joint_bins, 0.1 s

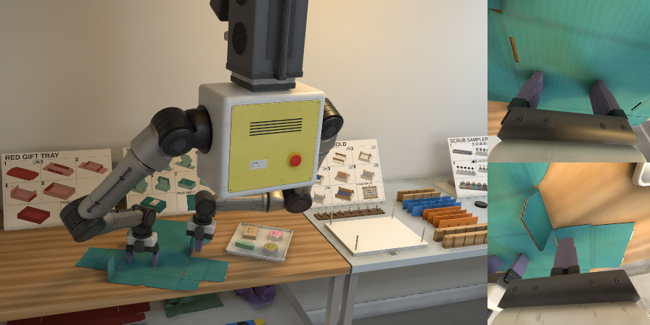R joints 26 12 -76 95 27 -85 108, 321 41 56, 5 8 -100, -55 -83 -9, 0. L joints 22 41 -64 96 39 -72 19, 372 233 15, 0 0 -100, -55 -84 0, 80. Torso joints 747. Base. Camera -1192 662 985, 83 -43 -34, -44 -90 5

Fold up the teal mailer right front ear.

123 126 123 131 123 125 135 1 128 128 128 129 128 128 128 217 127 128 128 128
